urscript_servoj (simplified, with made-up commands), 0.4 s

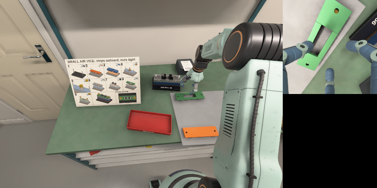R joints 15 40 86 1 49 -16, 545 -153 91, 0 0 -100, 100 -1 0, 65, tips 0 -41 147, 35 20 147, -35 20 147. Torso joints 315. Base. Head -5 52. Camera 44 203 700, 61 -5 -79, -9 -100 0
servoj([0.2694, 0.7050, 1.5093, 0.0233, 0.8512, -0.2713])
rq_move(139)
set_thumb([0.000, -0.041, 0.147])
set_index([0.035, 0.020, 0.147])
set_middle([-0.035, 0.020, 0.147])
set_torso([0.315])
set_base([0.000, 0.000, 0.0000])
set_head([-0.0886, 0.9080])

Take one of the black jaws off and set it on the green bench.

servoj([0.1545, 0.7293, 1.2883, 0.0090, 1.0525, -0.0840])
rq_move(185)
set_thumb([0.000, -0.030, 0.145])
set_index([0.023, 0.013, 0.145])
set_middle([-0.023, 0.013, 0.145])
set_base([0.000, 0.000, -0.0001])
